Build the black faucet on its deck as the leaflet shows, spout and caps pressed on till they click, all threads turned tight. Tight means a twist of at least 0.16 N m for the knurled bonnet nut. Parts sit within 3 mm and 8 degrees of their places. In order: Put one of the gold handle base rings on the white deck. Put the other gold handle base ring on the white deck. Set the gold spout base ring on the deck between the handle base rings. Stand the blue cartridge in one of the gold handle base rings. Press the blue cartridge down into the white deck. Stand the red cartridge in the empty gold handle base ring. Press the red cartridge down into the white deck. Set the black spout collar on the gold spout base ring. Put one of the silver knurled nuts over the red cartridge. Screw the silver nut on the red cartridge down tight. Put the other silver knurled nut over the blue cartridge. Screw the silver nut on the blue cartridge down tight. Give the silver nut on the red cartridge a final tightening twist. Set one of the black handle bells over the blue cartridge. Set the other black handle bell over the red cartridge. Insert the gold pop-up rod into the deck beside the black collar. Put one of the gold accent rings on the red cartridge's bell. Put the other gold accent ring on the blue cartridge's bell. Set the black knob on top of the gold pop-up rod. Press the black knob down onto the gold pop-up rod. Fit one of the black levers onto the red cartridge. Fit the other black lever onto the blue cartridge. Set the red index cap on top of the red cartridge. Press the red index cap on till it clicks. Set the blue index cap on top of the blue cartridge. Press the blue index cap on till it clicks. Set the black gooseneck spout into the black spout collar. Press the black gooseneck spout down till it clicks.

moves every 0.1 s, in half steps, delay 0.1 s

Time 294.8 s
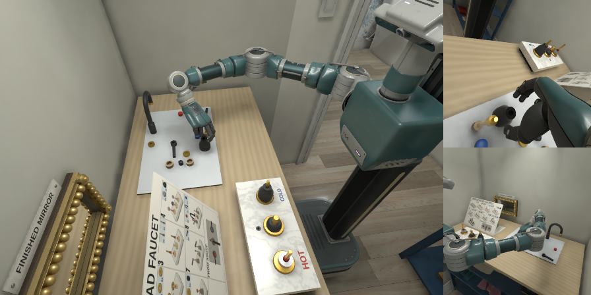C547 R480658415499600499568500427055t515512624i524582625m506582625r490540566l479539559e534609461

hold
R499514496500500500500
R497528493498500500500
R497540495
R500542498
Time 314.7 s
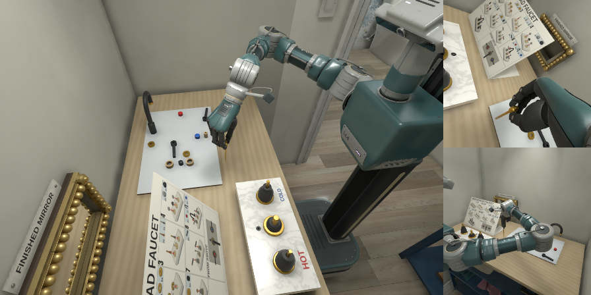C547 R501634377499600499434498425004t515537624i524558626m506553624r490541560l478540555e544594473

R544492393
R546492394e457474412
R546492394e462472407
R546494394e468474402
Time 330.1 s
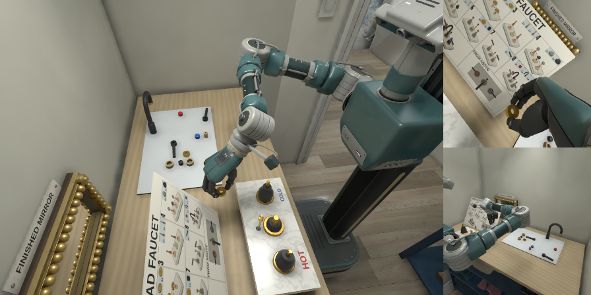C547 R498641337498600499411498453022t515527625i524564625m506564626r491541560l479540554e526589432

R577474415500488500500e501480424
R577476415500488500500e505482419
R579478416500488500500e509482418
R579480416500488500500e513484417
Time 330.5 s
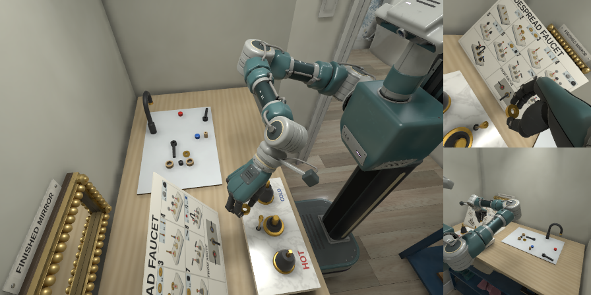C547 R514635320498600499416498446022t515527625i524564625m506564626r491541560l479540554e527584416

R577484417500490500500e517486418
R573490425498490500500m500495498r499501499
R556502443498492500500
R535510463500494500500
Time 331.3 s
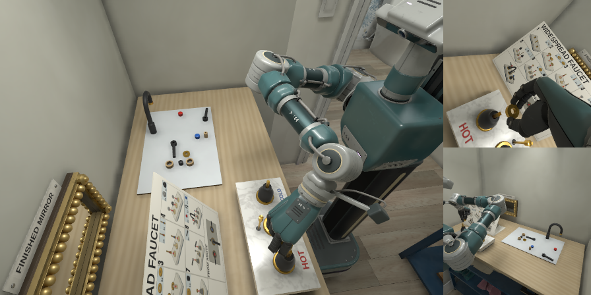C547 R534634298499600499422498437022t516527625i524564625m507563626r490542559l479540554e531582394

hold
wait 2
R501500502
hold
hold
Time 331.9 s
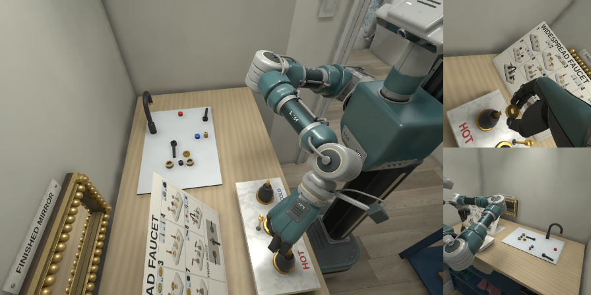C547 R534634299499600499422498437022t516527625i524564625m507563626r490542559l479540554e531582394

hold
R514510493502500500500
R525518489
R525524489
R515524495
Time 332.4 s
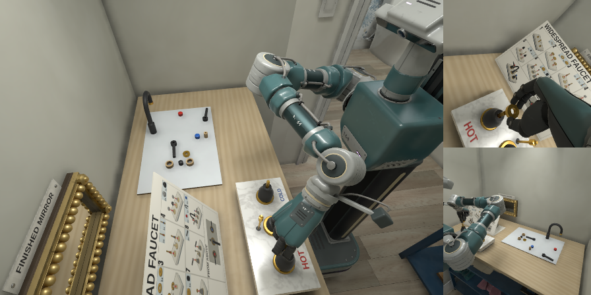C547 R537637297498600500422499437022t516527625i524564625m507563626r490542559l479540554e532583392

R507524497
R502518500
R502508500
hold
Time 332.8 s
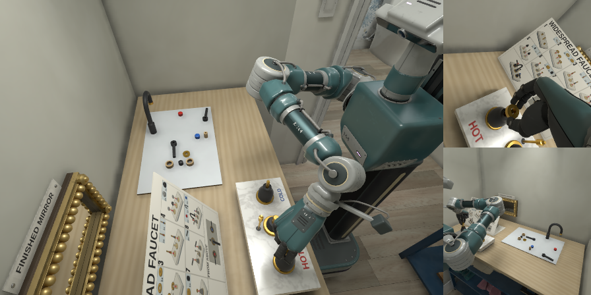C547 R538641297498600500422499437022t516527625i524564625m507563626r490542559l479540554e531585391

hold
R502500500
R502502500
R502514500501500502500
R502526500
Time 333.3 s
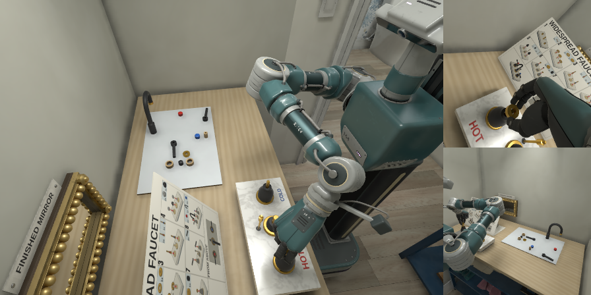C547 R538641297498600500422499437022t516527625i524564625m507563626r490542559l479540554e531585391

R502530500e493532496
R502524500e490540500
R502514500
hold
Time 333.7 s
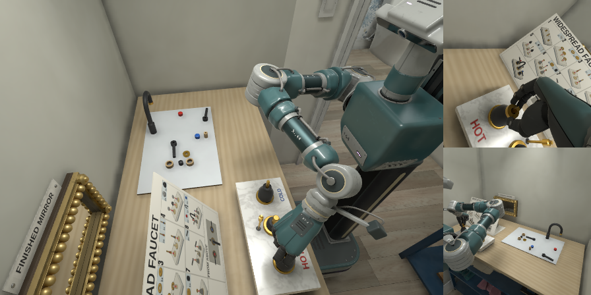C547 R538647297498600501422499437022t516527625i524564625m507563626r490542559l479540554e530590390

hold
Rt501505499m499496499
Rt500502500i500499500m500499500
Rt500499500i500501500m500501500
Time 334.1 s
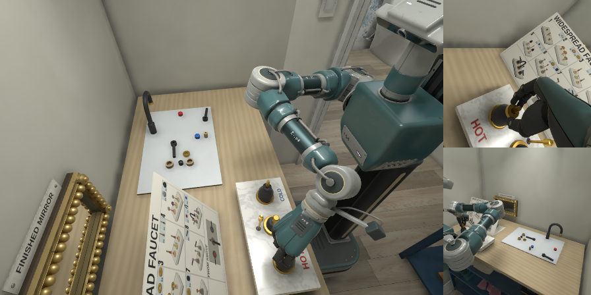C547 R538647297497600501422498437022t516526625i524564625m506563626r490542559l479540554e530591390

Rt500499500i500502500
Rt500498500i500502500m500502500
Rt500498500i500503500m500503500
Rt500495500i500505500m500507500r500500501l500500501
Rt500497500r500500502l500499502
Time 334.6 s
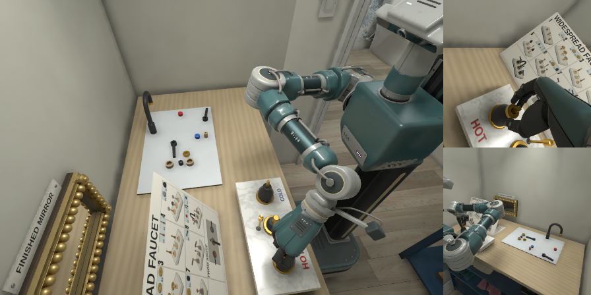C547 R538647297497600501422499437027t516524625i524567625m507566626r490542559l479540554e530591390

Rt500499499l501498503
Rr500500502l501498503
R502498500r500500502
R502486500t499500500r500500502l500500502
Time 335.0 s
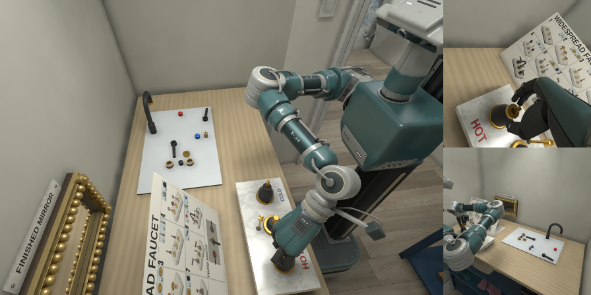C547 R538647297497600501422499437034t516522624i524571625m507572626r490541562l479538557e530591390

R502472500r500500502
R500460502r500500502
R497458505500504500500r500500502l500501501
R484468525500510500500
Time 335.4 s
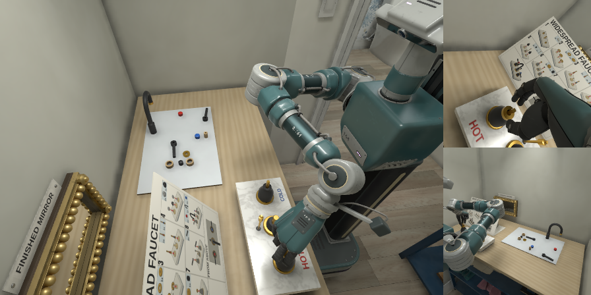C547 R538642297498600501422498437035t515522624i524571625m507572626r490541564l479539559e530589390

R469480546498516500500r500499501
R453494569498524500500r500499501e484492560
R443504585500528500500e484494570
R440510591500530500500
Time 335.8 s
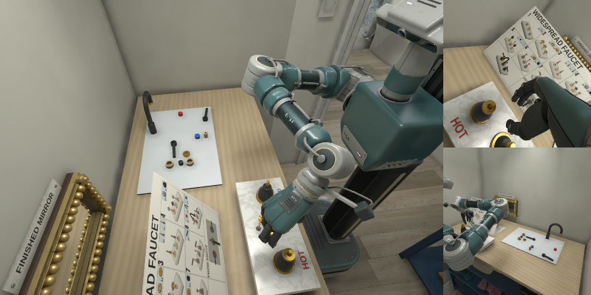C547 R530638307498600500414498449035t515522624i524571625m507572626r490541566l478539559e529587398

R438514590500530500500
R438518590500530500500
R438518590500532500500
R438518588500532500500e498508571
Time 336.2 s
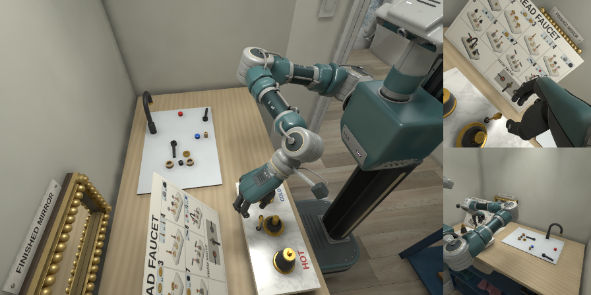C547 R517642326498600500405498468035t515522624i524571625m507572626r490540566l478539559e526588413

R438520588500530500500e502506570
R439520586500530500500
R438520588500530500500
R439518586500530500500
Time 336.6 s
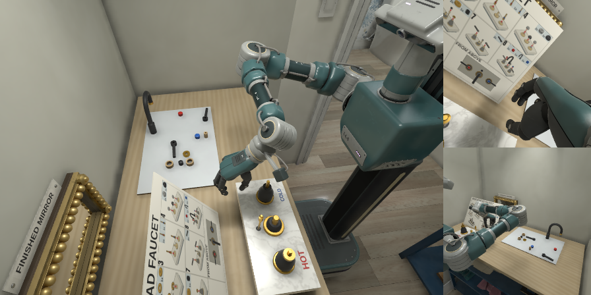C547 R504646345499600499401499489035t515522624i524571625m507572626r490540566l478539559e525590428

R441520587500530500500e509514560
R439520586500530502500e511510556
R438520588500532502500
R438520588500532500500
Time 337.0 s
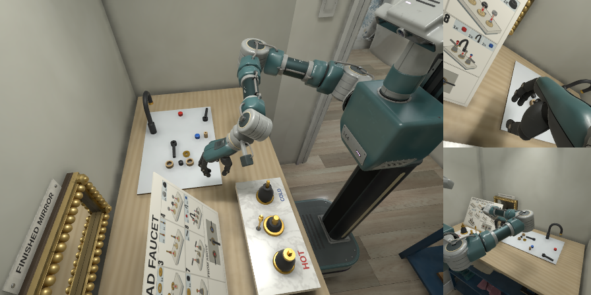C547 R491650363498600499401498511035t515522624i524571625m507572626r490540566l478539559e527593441

R439518586500530500500
R439520586500530500500e513512540
R439522586500530500500
R439522586500530500500
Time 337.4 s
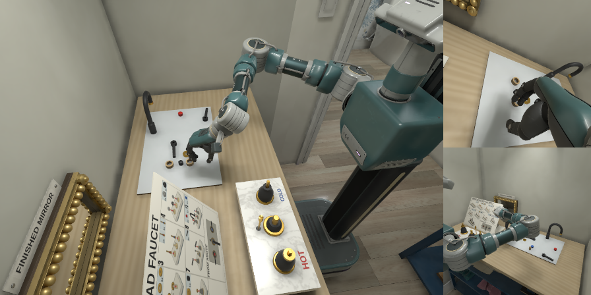C547 R478654381499600499405499532035t515522624i524571625m507572626r490540566l478539559e530597451

R441526585500530502500
R444530581501530502500
R450532574501528502500e504518511
R463532553500522500500e500514502
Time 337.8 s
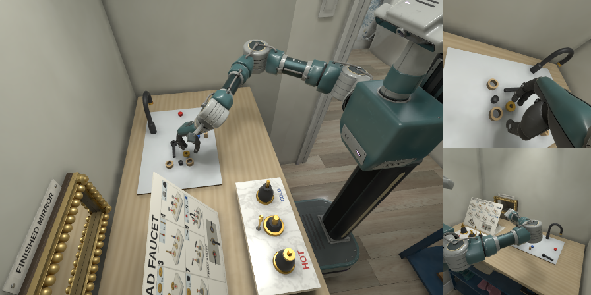C547 R466660399498600499414499551035t515522624i524571625m507572626r490540566l478539559e532601456

R478528532500516500500
R491518512
hold
hold
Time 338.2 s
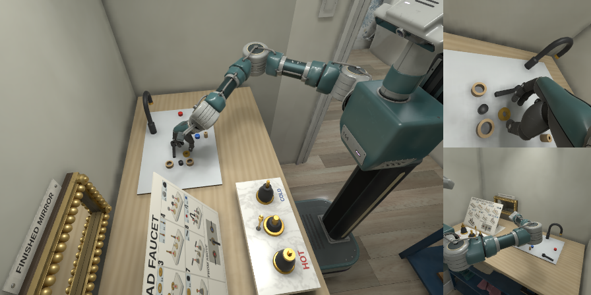C547 R461665405499600499420499559035t515522624i524571625m507572626r490540566l478539559e532603457

hold
hold
hold
R503496497
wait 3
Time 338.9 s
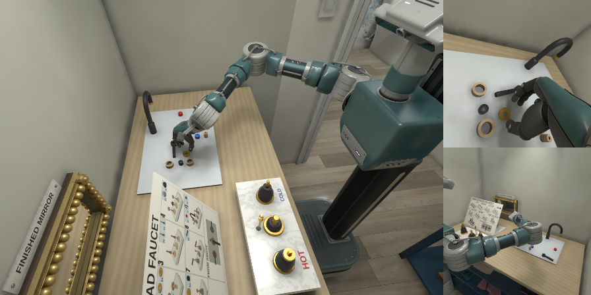C547 R461665405498600499419499559035t515522624i524571625m507572626r490540566l478539559e532603456

R501512496
R501526496
R503536497502500499500
R503534497
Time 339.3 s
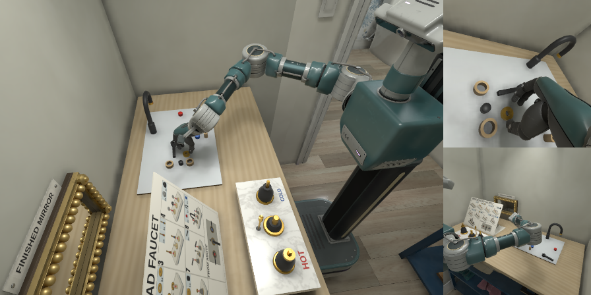C547 R461668405498600499419499559035t515522624i524571625m507572626r490540566l478539559e531604456

R503528497
R502518499
R502508499
R502504499
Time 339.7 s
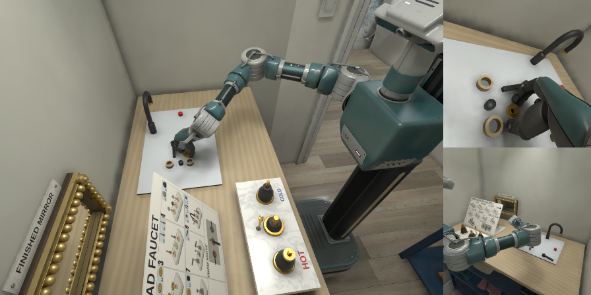C547 R461674405499600500419499559035t515522624i524571625m507572626r490540566l478539559e531607455

hold
hold
Rt500505500i500495500m500494499
Rm500494500
hold
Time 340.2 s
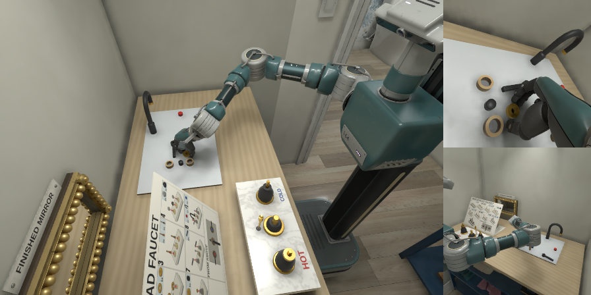C547 R461674404499600500419499559031t514523624i524569625m507569625r490540566l478539559e531608455

Rt501505500i499495500m500495500
Rt501505500m500495500
Rt501505500i500495500m500494500
Rt501503500i500499500m500499500
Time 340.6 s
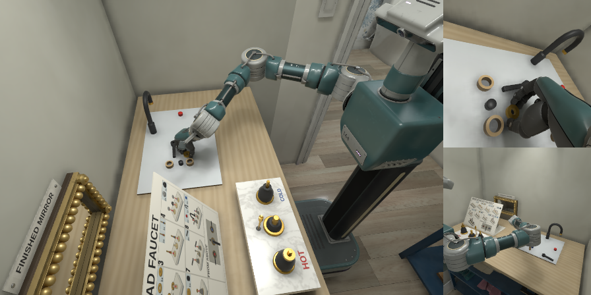C547 R461673404499600500419499559024t514525625i524564625m507563626r490540566l478539559e531608455

Rt501507498i500498499m500498498r500500499l501500499
Rt501508498r500500497l501500497
Rt501509498i499497499m500496499
Rr500500497
Rr500500497l500500498
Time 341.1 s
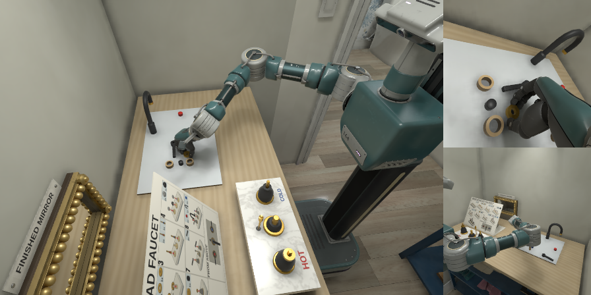C547 R461674404499600500419500559023t515525624i524563625m507563625r490540563l479539557e531608455

Rl500500498
R505494497r500501498
R510480494500498500500r500501498l500501498
R523462483500492500500e504474507
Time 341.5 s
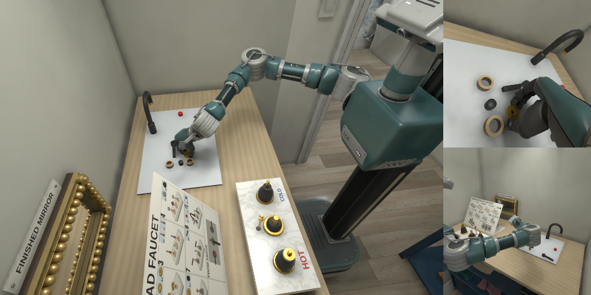C547 R462673404499600500419499559022t515525624i523563625m507562626r490540561l479539555e531608455

R545446465500486500500
R563440449502482500500
R574444439502480500500
R577448436500480500500
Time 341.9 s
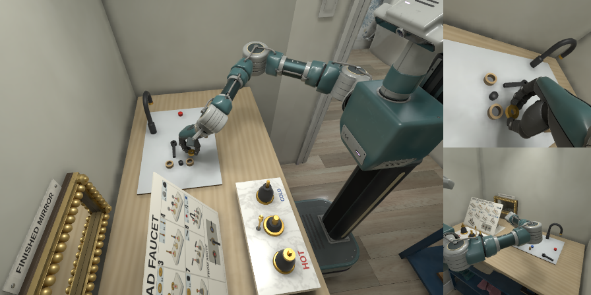C547 R469664398499600500415499552022t515526624i523563625m507563626r490541559l478540553e532602456

R579450436500480500500
R579450436500480500500e497470485
R579452434500480500500e495464476
R579452434500480498500e494468474
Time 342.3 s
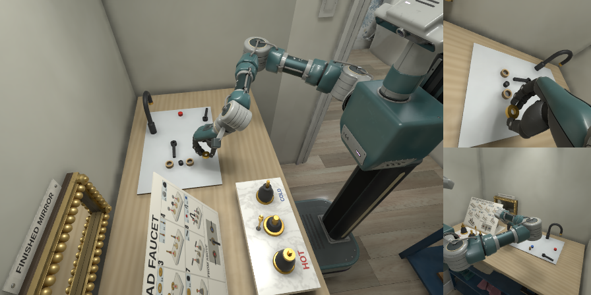C547 R485654385498600500408499539022t515526624i523563625m507563626r490541559l478540553e531597455

R581454435500480498500
R579454434500480498500
R580456432500480500500
R582456433500480500500
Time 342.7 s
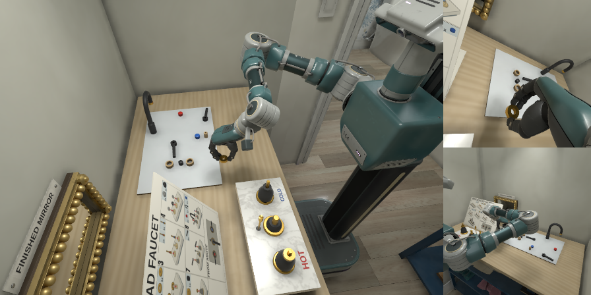C547 R501645372499600500403499526022t515526624i523563625m507563626r490541559l478540553e530591448

R583460433500480498500e494466447
R581462435500480498500
R577468436500480500500t499508499m499496498r500501500e504452441
R566480446500484500500e508452448
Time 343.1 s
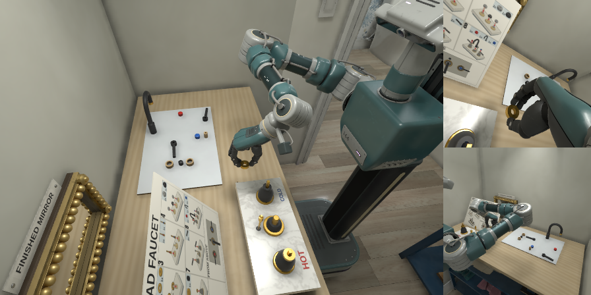C547 R517636359499600500401499512022t515526624i523563625m507563626r490541559l478540553e528584437

R548496460500488500500e505468460
R528504476500492498500
R512504491
hold
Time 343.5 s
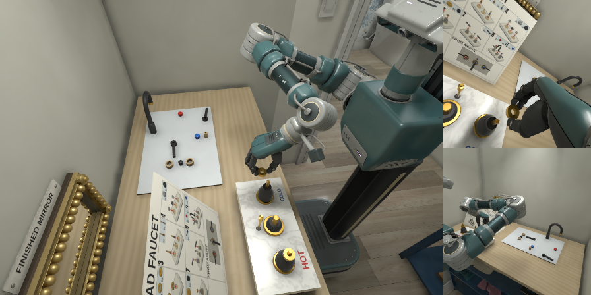C547 R527634350499600500400499503022t514526625i523563625m506563625r490542559l478540553e529577428

R502500499
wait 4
R502500499
hold
hold
R514510491
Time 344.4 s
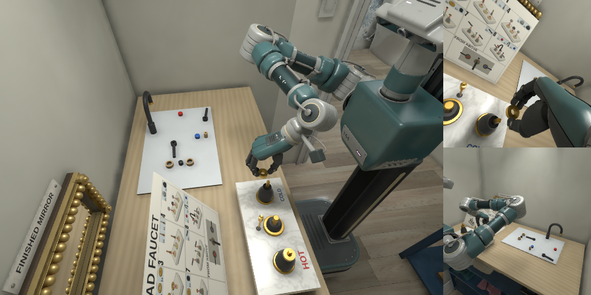C547 R528634350500600500400500502022t514526625i523563625m506563626r490542559l478540553e529577428

R526518484498500500500
R528526484
R519526490498500500500
R509524496
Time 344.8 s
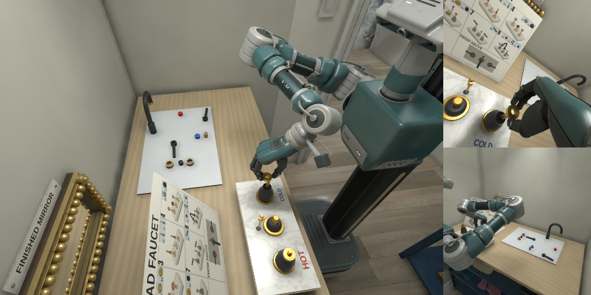C547 R531638348500600499400500502022t514526625i523563625m506563626r490542559l478540553e528579424

R505518497
R503510497
hold
R502500499
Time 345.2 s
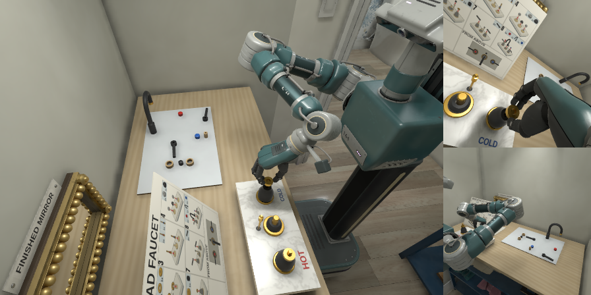C547 R532642347500600498400500502022t514526625i523563625m506563626r490542559l478540553e528581423

hold
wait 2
R502514499
R502528499501500502500
R500532498
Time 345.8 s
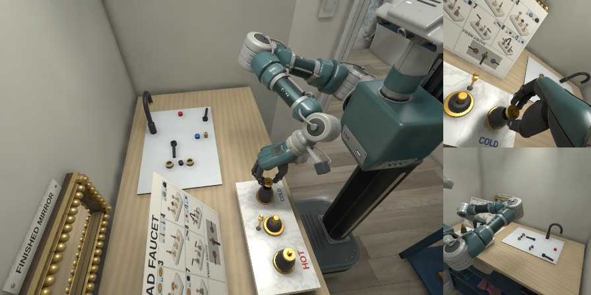C547 R532644347500600499400500502022t514526625i523563625m506563626r490542559l478540553e527581423

R500524498
R502514499
hold
hold
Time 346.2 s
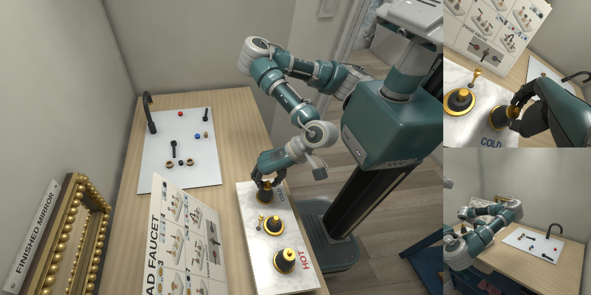C547 R532648347499600499400499502022t514526625i523563625m506563625r490542559l478540553e526584421

hold
Rt500504499i500498500m500498499
Rt501500500i500500501m500500501
Rt500499500i500501500m500501500
Rt500498500i500502499m500502500
Rt500498500i500502499m500502499
Rt500497500i500503500m500503500
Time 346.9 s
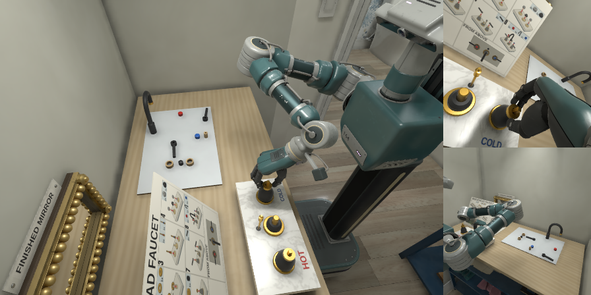C547 R532648347499600499400499502026t514524625i524565625m506564625r490542559l478540553e526584421

Rt500497500i500506500m500507500r500500502l500500502
Rm500506500r500499505l500499504
Rt501500500
Rr500498503l501499503
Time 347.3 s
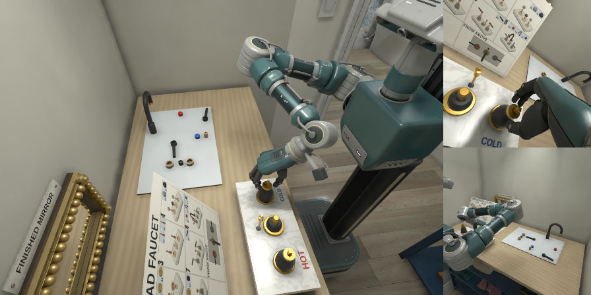C547 R532648347499600499400499502035t514521625i524571625m506571625r490541562l478540556e526584421

R502492499r500500502l500500502
R502478499r500500502l500500502
R500466498500498500500
R500460500
